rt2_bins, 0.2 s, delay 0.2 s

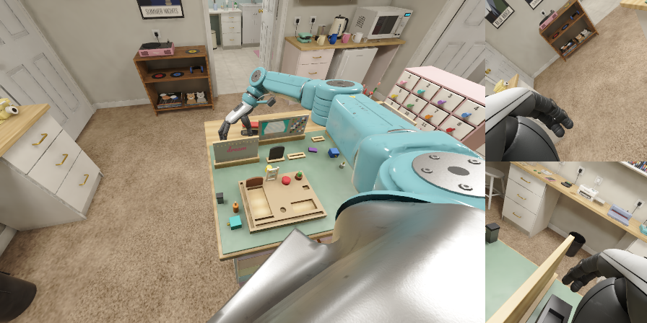R 522 -389 94, -23 12 -96, 46 89 0, 83, tips 15 -2 125, 24 96 125, 7 96 125. L 418 299 196, 0 -1 -100, -94 35 -1, 60, tips 15 -9 125, 24 -84 125, 7 -84 125. Base. Head -42 47. Camera 124 -53 533, 50 -46 -73, -67 -74 0

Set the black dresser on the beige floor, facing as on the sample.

0 128 127 128 128 128 128 32 128 128 128 128 128 128 128 128 128 128 128 128 128 128 128 97 128 128 128 128 128 128 128 128 128 128 128 128 128 128
